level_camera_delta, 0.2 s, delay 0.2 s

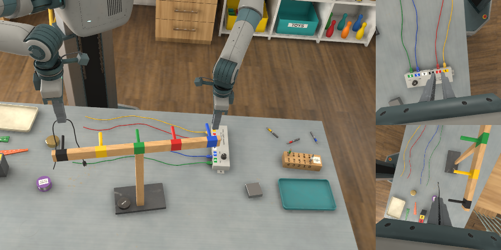R -293 869 779, 0 100 0, 19 0 -98, 2. L 190 1125 1017, 0 100 0, 2 0 100, 18. Camera 2022, 6 75 66, 100 -8 0

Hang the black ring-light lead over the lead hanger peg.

R502505485500501500498 L500500500
